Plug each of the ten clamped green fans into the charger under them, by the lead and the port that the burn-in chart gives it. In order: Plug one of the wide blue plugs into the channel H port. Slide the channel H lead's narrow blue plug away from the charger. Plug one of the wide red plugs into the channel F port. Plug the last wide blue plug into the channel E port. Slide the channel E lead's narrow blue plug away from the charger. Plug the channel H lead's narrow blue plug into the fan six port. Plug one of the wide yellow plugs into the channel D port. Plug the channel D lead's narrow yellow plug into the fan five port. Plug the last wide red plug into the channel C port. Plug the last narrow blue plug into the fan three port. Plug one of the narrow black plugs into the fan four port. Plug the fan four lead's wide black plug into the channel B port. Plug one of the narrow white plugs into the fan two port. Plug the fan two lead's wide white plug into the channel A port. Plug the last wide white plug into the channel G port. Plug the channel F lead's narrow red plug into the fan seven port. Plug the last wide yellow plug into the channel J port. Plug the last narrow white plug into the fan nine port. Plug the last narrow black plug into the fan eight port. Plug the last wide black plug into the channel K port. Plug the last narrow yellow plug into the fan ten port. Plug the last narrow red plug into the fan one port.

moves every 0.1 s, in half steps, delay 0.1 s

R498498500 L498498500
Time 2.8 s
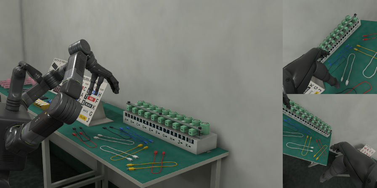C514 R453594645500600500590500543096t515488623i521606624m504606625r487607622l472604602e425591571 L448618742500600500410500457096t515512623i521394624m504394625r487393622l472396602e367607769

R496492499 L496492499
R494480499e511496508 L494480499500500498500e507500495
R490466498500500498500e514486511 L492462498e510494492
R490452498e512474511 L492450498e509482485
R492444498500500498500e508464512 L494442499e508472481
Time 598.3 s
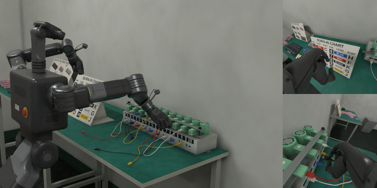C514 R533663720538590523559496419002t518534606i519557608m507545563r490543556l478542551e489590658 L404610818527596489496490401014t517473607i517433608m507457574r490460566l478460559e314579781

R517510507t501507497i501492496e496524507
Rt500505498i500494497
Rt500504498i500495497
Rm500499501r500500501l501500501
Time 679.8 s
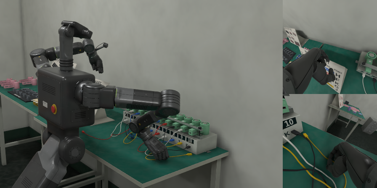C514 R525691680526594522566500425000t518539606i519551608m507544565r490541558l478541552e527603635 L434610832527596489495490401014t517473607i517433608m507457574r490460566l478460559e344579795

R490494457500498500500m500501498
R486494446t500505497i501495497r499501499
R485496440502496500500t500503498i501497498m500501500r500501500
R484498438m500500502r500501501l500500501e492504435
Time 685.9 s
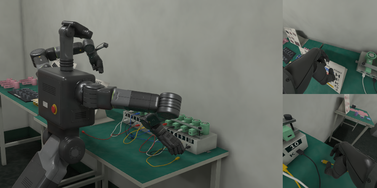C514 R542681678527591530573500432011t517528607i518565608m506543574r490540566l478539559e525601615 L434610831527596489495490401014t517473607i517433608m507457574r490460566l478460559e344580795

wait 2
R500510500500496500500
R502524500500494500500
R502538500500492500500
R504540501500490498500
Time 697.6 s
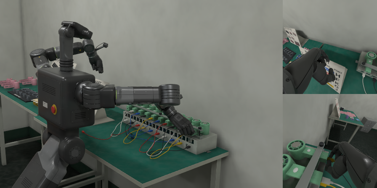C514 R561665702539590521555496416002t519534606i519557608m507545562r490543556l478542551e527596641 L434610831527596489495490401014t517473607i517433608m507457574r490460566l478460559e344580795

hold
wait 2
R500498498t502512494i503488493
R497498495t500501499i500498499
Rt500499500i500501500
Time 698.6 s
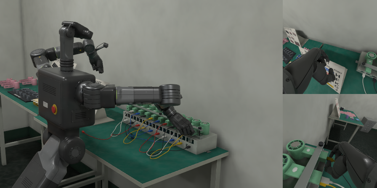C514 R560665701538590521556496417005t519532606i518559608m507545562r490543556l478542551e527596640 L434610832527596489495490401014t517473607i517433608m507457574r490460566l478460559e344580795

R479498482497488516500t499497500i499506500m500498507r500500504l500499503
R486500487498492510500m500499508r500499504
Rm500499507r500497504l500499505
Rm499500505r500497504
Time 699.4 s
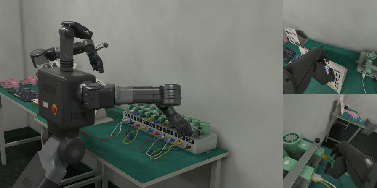C514 R556665698527594521562500421011t518528607i517566608m506543574r490540565l479539559e527594635 L434610832527596489495490401014t517473607i517433608m507457574r490460566l478460559e344580795

Rr500500502
Rr500501501
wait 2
R502496502
R503496505
R503496505
hold
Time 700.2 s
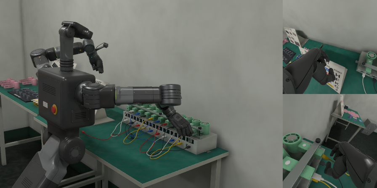C514 R556665699527594521562500421011t518528607i517566608m506543574r490540566l478539559e527594635 L434610832527596489495490401014t517473607i517433608m507457574r490460566l478460559e344580795

hold
hold
Rt500505500i501495500
hold
Ri501495500
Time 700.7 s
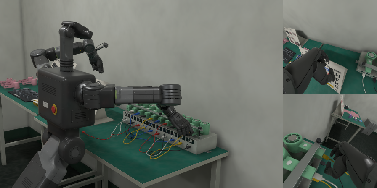C514 R556665699527594521562500421008t518530607i518563608m506543574r490540566l478539559e527594636 L434610832527596489495490401014t517473607i517433608m507457574r490460566l478460559e344580795

Ri500495500
Rt499501500i500495500
Rt499502500i500495500
Rt500503500i501495500
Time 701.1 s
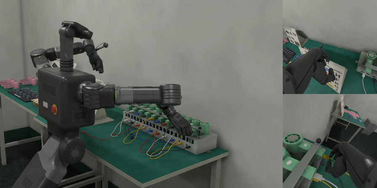C514 R556665699527594521562500421002t517533607i518558608m506543574r490540566l478539559e527594636 L434610832527596489495490401014t517473607i517433608m507457574r490460566l478460559e344580795

Rt500504500i500499500
Ri500500499
Rt500501498i500496497
Rt501504497i502492496m500500498r500500498l501500498
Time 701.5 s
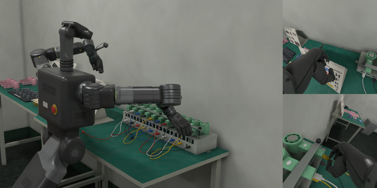C514 R556665699527594521562500421000t517536607i518557609m506543574r490540566l478539559e527594636 L434610832527596489495490401014t517473607i517433608m507457574r490460566l478460559e344580795

Rt501507495i502489494m500500497r500500497
Rt501507496i502491495m500500497l501500497
R500498500t501506496i501492496m500500497r500500497
Rt501503498i501495498m500500497r500500497l501500498
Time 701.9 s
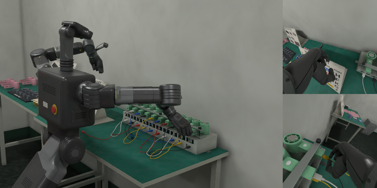C514 R556665699527594521561500421000t517535607i519556608m506543571r490540563l479539557e527594636 L434610832527596489495490401014t517473607i517433608m507457574r490460566l478460559e344580795

Rt501504497i501495497m500500497l500500498
Rt500505497i501494497m500500497r500500497l500500498
Rt501508495i502492495m500500497l500500498
R500500498500500502500t502514492i503487491m500500497r499501498l500501498
R501500496t503521487i505481486r499501498
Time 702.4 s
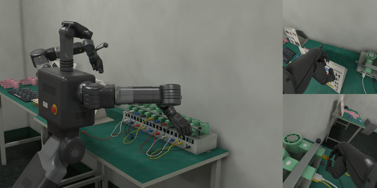C514 R556665699527594521561500421000t517534606i519555608m506544567r491540560l479539554e527594636 L434610831527596489495490401014t517473607i517433608m507457574r490460566l478460559e344580795

R501500496t503521487i505479484m500501498l500501498
R501500496i505479484m500501498r500501498
R502500498502502500500l500501499
R504500501502504500500t503521486i505478483m500501499r500501499l500501499
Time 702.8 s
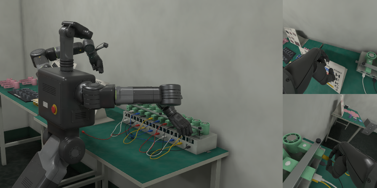C514 R557665698527594521561500421000t517537606i519555609m506544564r490541557l478541552e527594635 L434610832527596489495490401014t517473607i517433608m507457574r490460566l478460559e344580795

R506498503500508500500r500501499
R507498505500508500500
R509496508500508500500
R509496508502506500500
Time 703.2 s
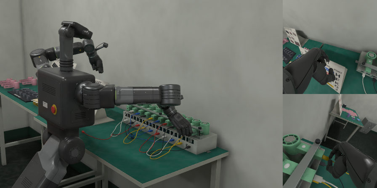C514 R557665698527594519558500418000t516537606i519555609m506545563r490542556l478542551e527595637 L434610831527596489495490401014t517473607i517433608m507457574r490460566l478460559e344580795

R510494510500506498500
R512496511500506498500
R512498511
R512500511502502500500
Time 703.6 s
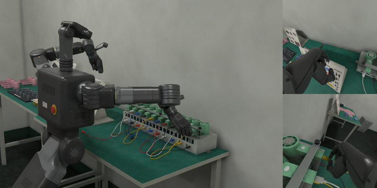C514 R557665698528594518554500416000t515537605i519555609m506545563r490542556l478542551e527595639 L434609831527596489495490401014t517473607i517433608m507457574r490460566l478460559e344580795

Rt506521486i506477482r500501500
hold
hold
R504498503t503511494i503487492
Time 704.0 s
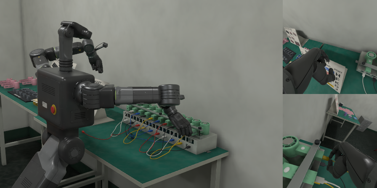C514 R557665698528594518553500415000t515538605i518555609m506545563r490543556l478542551e527595639 L434609831527596489495490401014t517473607i517433608m507457574r490460566l478460559e344580795

R498498498500500500500t500500499i500499500r500499500
R496500497500500502500t500499500i500501500
Rt500498500i500502500
R496498497500494500500t500497501i500503500
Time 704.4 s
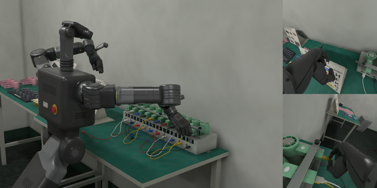C514 R557665698528594518553500415000t515537605i518556609m506545563r490542556l478542551e527595638 L435610832527596489495490401014t517473607i517433608m507457574r490460566l478460559e344580795

R494498497500488500500t500496500i500503500
R495498495502484498500t501492501i499510499m500499504r500500503l500500502
R497498495502484498500i499508499m500500506r500499504l500499503
Rt502496501i499506499m500500506r500497505l501497504
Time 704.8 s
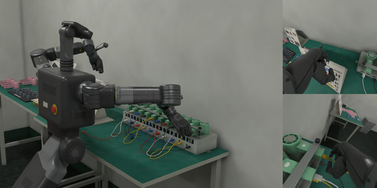C514 R556665698527594520559500419008t516531606i518562609m506545565r490542558l478541552e527595636 L434610832527596489495490401014t517473607i517433608m507457574r490460566l478460559e344580795

R498498498m500500506r500499506l501498505
R498498498i500500499m500499505l500500503
Rm500499504r500501503l500500503
Rr500500502
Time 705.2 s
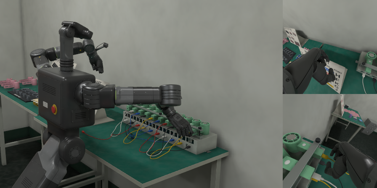C514 R556665698527594521562500421011t517529607i517566608m506544572r490540564l478540557e527595635 L434610832527596489495490401014t517473607i517433608m507457574r490460566l478460559e344580795

R497488493500498500500l500500502 L498504491500494500500t500499499i500502499
R493468486m500500501 L494516478502482498500t501495498i501505498m500500498r500500499l501500499
R493442472500492502500l500500501 L487532461502466498500t500498499i500502499m499500500r500499500l500501500
R498418457501482504500 L481548443503452496500t501494498i501505498m500500498r500500498l500500499
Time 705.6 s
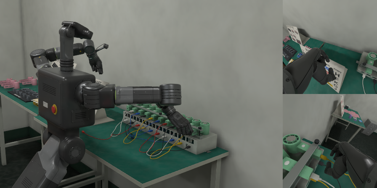C514 R555662697526594521562500422011t517529607i518566607m506544574r490540566l478540559e527594633 L434612830528595492502490400010t517471605i518435607m507457573r490460565l479460559e344580795

R509406443501470504500e485448399 L478556435503442496500t500501501i500499501m500500501r500500501l500500501
R519402436501464506500e474454383 L479562433504438499500
R523404435501462506500 L481562433504438499500e538480512
R525406434501462506500 L478564435504438499500t500502501e548478514
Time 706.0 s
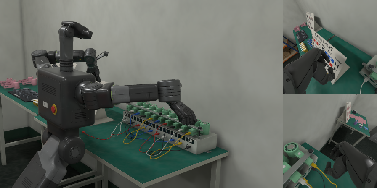C514 R557644687518595526577503436011t517529607i518566607m506544574r490540566l478539559e525585616 L430624818531595505539492408009t517470606i518435607m506457574r490460566l479461559e345581796

R527404436501460506500 L480562435504438499500
R527406436498460508500 L478564435504438501500
R527406436498460508500 L480564435504438501500
R527404436499462506500 L480562437504438501500
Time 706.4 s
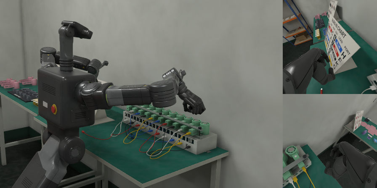C514 R561626674506595530591507458011t517529607i518566607m506544574r490540566l478539559e517583596 L426636806526594521573495432011t517471606i518435607m506457574r490460566l479461560e357577799

R523414443499464504500 L480564437504438501500
R519428455497470504500 L478564435504436501500e588510509
R510456471497480504500 L480564437504436501500
R504478489 L479564439502436500500
